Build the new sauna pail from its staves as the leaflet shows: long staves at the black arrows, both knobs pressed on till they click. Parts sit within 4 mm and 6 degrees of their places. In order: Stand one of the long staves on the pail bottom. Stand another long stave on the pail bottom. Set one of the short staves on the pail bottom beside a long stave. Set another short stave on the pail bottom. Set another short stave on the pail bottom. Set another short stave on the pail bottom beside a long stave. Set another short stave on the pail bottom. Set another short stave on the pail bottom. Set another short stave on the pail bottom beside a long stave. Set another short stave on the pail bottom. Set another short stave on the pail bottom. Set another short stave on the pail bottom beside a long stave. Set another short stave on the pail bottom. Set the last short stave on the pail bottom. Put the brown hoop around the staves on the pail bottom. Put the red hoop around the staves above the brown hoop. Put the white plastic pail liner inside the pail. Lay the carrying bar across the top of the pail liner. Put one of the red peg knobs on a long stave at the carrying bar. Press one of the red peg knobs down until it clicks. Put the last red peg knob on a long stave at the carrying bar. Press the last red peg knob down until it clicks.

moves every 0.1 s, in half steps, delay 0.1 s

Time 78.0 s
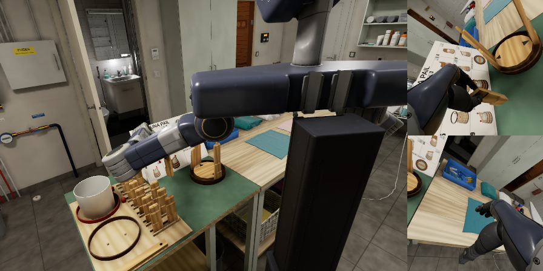C527 R598605505500600500462500593096t515488623i521606624m504606625r487607622l472604602e664592442 L448651495495598518441512420001t515464624i516442625m506455563r490458556l478458551e437592389

L529498518503536499500
L530498517501536498500
L530498517501538498500
L527498517502538497500
L527498517502536497500
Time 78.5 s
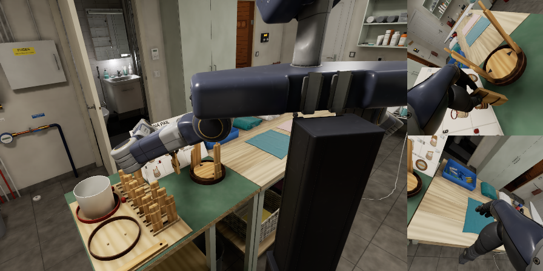C527 R598605505500600500462500593096t515488623i521606624m504606625r487607622l472604602e664592442 L456650501504598521417515447001t515464624i516442625m506455563r490458556l478458551e438593402

L529498518501536498500
L529498518501536498500e515488569
L529498518501536498500e519484571
L526500519501536498500e525484577
L525500516499534497500
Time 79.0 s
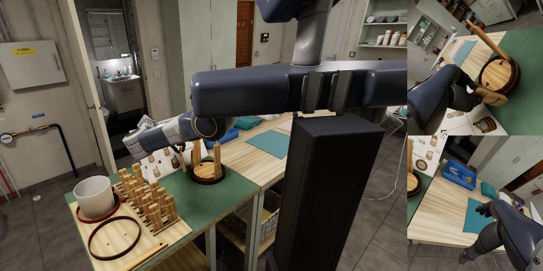C527 R598605505500600500462500593096t515488623i521606624m504606625r487607622l472604602e664592442 L464650506514597519404518479001t515464624i516442625m506455563r490458556l478458551e442591419

L523502512499528497500
L518506509501522498500
L510502504
hold
L500498496500500500500
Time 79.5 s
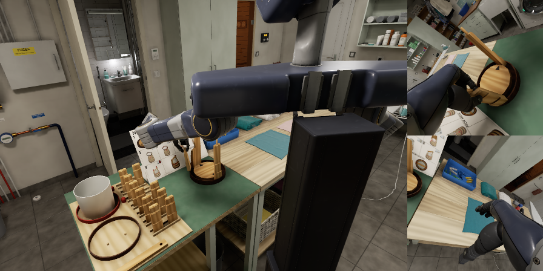C527 R598605506500600500462500593096t515488623i521606624m504606625r487607622l472604602e664592442 L469652510519597516402519499001t515464624i516442625m506455563r490458556l478458551e449589433

hold
hold
L507500500498500496500
L513502501498500492500
L516504501
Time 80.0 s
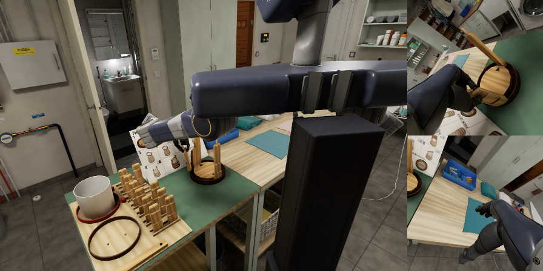C527 R598605505500600500462500593096t515488623i521606624m504606625r487607622l472604602e664592442 L470652510521597515402522498001t515464624i516442625m506455563r490458556l478458551e450589434

L516504501
L512504500
L506504499
L502504497
L499504497
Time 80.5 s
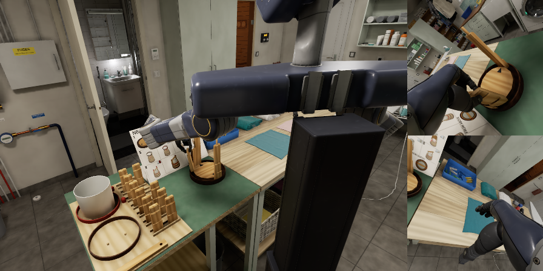C527 R598605505500600500462500593096t515488623i521606624m504606625r487607622l472604602e664592442 L472653510523596515403523498001t515464624i516442625m506455563r490458556l478458551e452590435

L497502498
L494500498
L489500498
L492502497500502500500
L499502497501502503500
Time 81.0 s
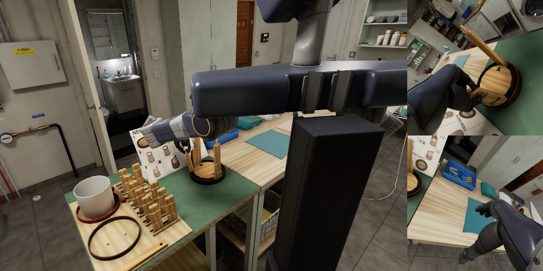C527 R598605505500600500462500593096t515488623i521606624m504606625r487607622l472604602e664592442 L471654511523596515403523499001t515464624i516442625m506455563r490458556l478458551e453590436

L511502498499500509500
L521502497500500514500
L527500495501500517500
L530502498500500519500e488488490
L530504498500500519500
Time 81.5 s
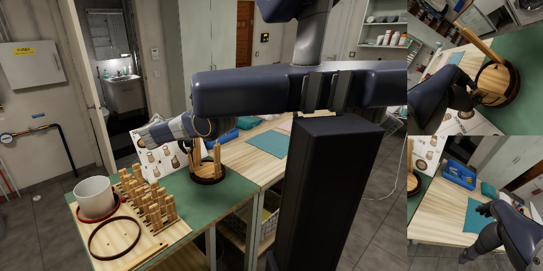C527 R598605505500600500462500593096t515488623i521606624m504606625r487607622l472604602e664592442 L474656511514598514401514499001t515464624i516442625m506455563r490458556l478458551e451591434

L518500497500500512500
hold
hold
hold
hold
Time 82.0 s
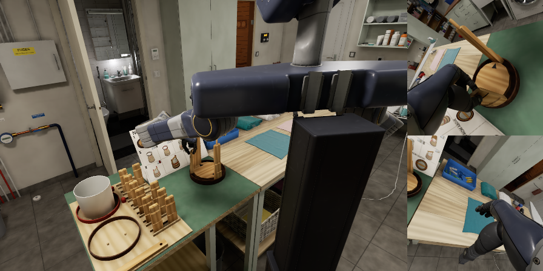C527 R598605506500600500462500593096t515488623i521606624m504606625r487607622l472604602e664592442 L477656511505599514400505499001t515464624i516442625m506455563r490458556l478458551e449589433

L502502497502498501500
L502506497502496501500
L502508497
L502508497t501494498i501507498r500499500
L502504497502500501500t500498499i500502499
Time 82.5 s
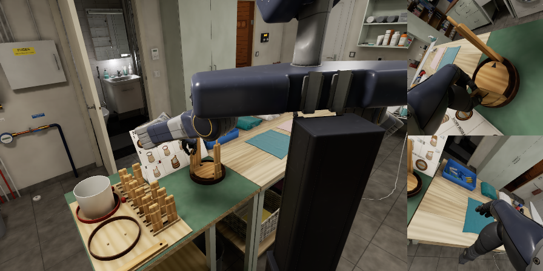C527 R598605505500600500462500593096t515488623i521606624m504606625r487607622l472604602e664592442 L477658510504599515400504498001t515464624i516442625m506455563r490458556l478458551e449590432

Lt500501500i500499500r500501500
Lt500502500i500498500r500501500
Lt500503500i499497500
Lt500504500i499496500
Lt500507500i499493500m500502503r500500503l500502504
Lt500506500m500503505r500501503l500501503
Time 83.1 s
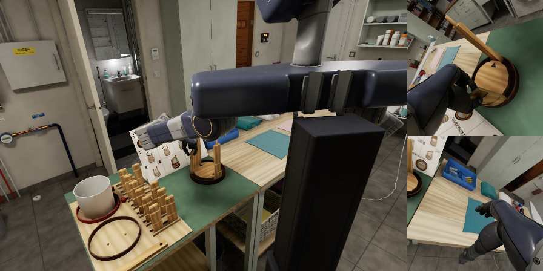C527 R598605505500600500462500593096t515488623i521606624m504606625r487607622l472604602e664592442 L477658510503599515400504498006t515467624i515438625m506455563r490458556l478458551e449590432

Lm500500506r500501507l501502506
Li500499500m500500504l501500503
L499496497m500500503l500500503
L500482496m500500502r500500502l500500502
L498466492500498500500m500500502r500500502
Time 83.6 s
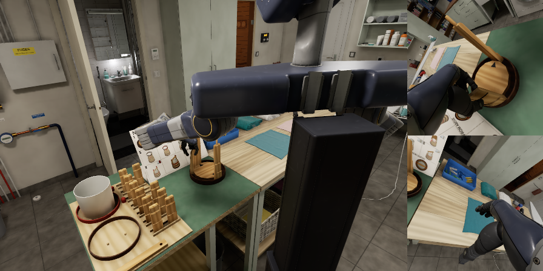C527 R598605505500600500462500593096t515488623i521606624m504606625r487607622l472604602e664592442 L477658510504599515400504498014t515473624i515432626m506457569r490460563l479460556e449590431

L489462484500488500500m500500502
L480468475498478499500m500500502r500500502l500500501
L472480470497470501500m500500502
L466490467497466501500m500500502e472494444
L468496465498464499500m500499502l501501501
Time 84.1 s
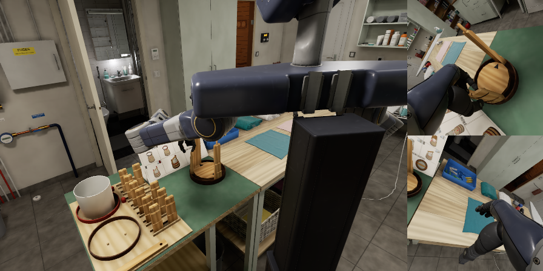C527 R598605505500600500462500593096t515488623i521606624m504606625r487607622l472604602e664592442 L474651507502599515401504486014t515473624i515432626m507457572r490460566l478460559e442588422

L468498465498464499500
L470498465498466499500
L469496466498466499500
L468496465496464500500
L468496465496464500500e490490449
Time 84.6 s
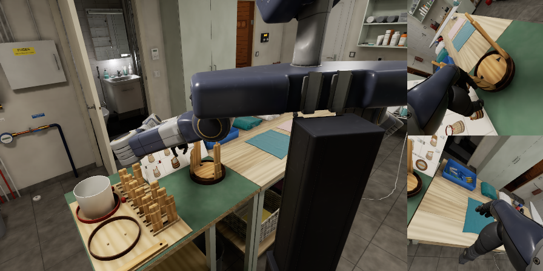C527 R598605505500600500462500593096t515488623i521606624m504606625r487607622l472604602e664592442 L463650497497599512413504450014t515473624i515432626m507457574r490460566l479461560e437589404

L468496465498466499500e492488450
L468496465498466499500e494490449
L468496465498464499500e498492451
L468496465498464499500e498490454
L468496465498466499500e499488457
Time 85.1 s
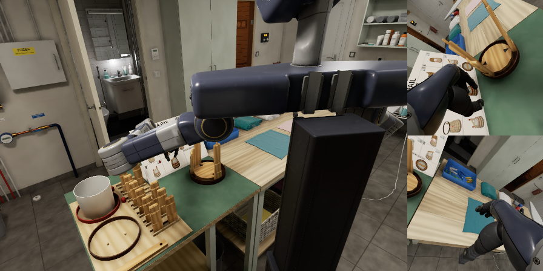C527 R598605505500600500462500593096t515488623i521606624m504606625r487607622l472604602e664592442 L454649487495600508436503423014t515473624i515432626m507457574r490460566l479461560e435586389

L468496468498466499500e501488458
L468496468498464499500e501486461
L468498465498464499500e503486462
L468496465499466497500e505486463
L468496465499466497500
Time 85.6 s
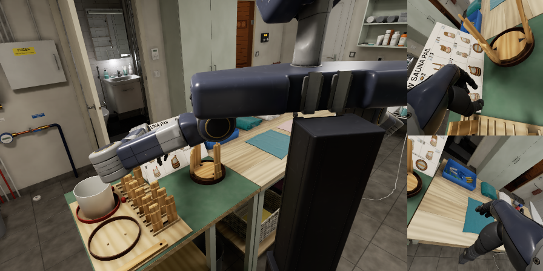C527 R598605505500600500462500593096t515488623i521606624m504606625r487607622l472604602e664592442 L444649478494600504466502406014t515473624i515432626m507457574r490460566l479461560e435583377

L468498465498464499500
L468498465498464499500
L466496467499464497500
L466496467499464497500e508492472
L468496465499464497500
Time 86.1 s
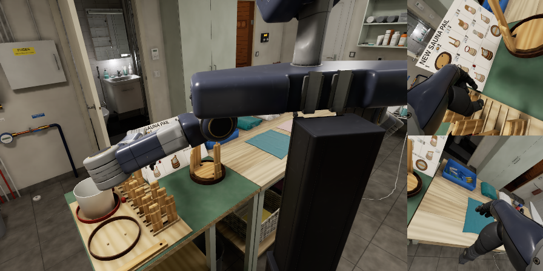C527 R598605505500600500462500593096t515488623i521606624m504606625r487607622l472604602e664592442 L435648470495600502496501400014t515473624i515432626m507457574r490460566l479461560e437580366

L468496465499466497500e510496473
L468496465499466497500e500472481
L466496464498464499500e490442489
L468496465501464498500e489436498
L468498468501464498500e491442504
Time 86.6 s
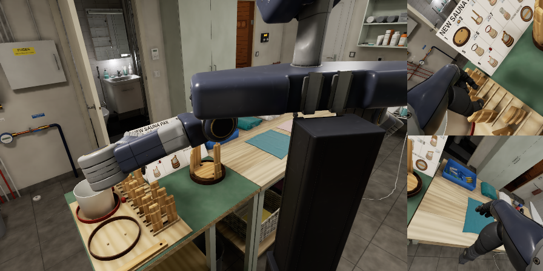C527 R598605505500600500462500593096t515488623i521606624m504606625r487607622l472604602e664592442 L426648461497600500530501405014t515473624i515432626m507457574r490460566l479461560e438573360

L468500468499466497500e493454503
L470502469501468498500e496464502
L477512473501472498500e498486503
L484520480501482498500e500506500
L493514489500490500500e500508500
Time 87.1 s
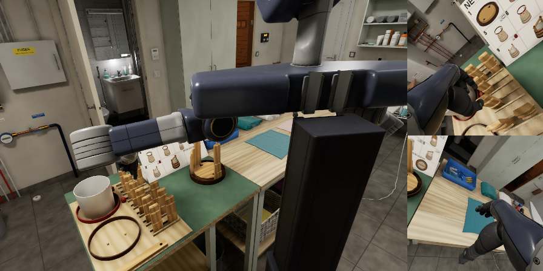C527 R598605505500600500462500593096t515488623i521606624m504606625r487607622l472604602e664592442 L417648452499600500559500419014t515473624i515432626m507457574r490460566l479461560e437562360

Le500504500
hold
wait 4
L501500498
hold
hold
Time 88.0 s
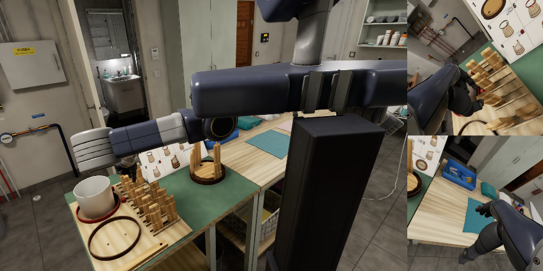C527 R598605505500600500462500593096t515488623i521606624m504606625r487607622l472604602e664592442 L415651451500600500564500423014t515473624i515432626m507457574r490460566l479461560e437564360

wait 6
L501514498501502498500
L501528498
L503532499
L501530498
L501518498
